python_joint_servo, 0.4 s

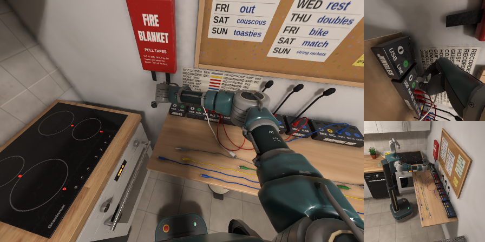R joints 76 17 -93 75 27 -97 53, 655 -120 1023, -7 -66 -75, 99 -13 1, 3, tips 15 34 124, 16 60 125, 7 45 63, -10 43 56, -22 42 51. Torso joints 821. Base. Head -7 52. Camera 130 -11 1536, 61 -7 -79, -12 -99 0
arm.servo_j([1.325, 0.300, -1.619, 1.303, 0.477, -1.701, 0.928])
arm.gripper.move(0.003)
arm.move_thumb(0.015, 0.034, 0.124)
arm.move_index(0.016, 0.060, 0.125)
arm.move_middle(0.007, 0.045, 0.063)
arm.move_ring(-0.010, 0.043, 0.056)
arm.move_little(-0.022, 0.042, 0.051)
torso.move(0.821)
base.move(0.000, 0.000, 0.000)
head.move(-0.121, 0.900)

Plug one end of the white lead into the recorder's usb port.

arm.servo_j([1.331, 0.228, -1.667, 1.179, 0.470, -1.703, 0.817])
arm.gripper.move(0.000)
arm.move_thumb(0.017, 0.048, 0.119)
arm.move_index(0.017, 0.046, 0.120)
arm.move_little(-0.022, 0.042, 0.050)
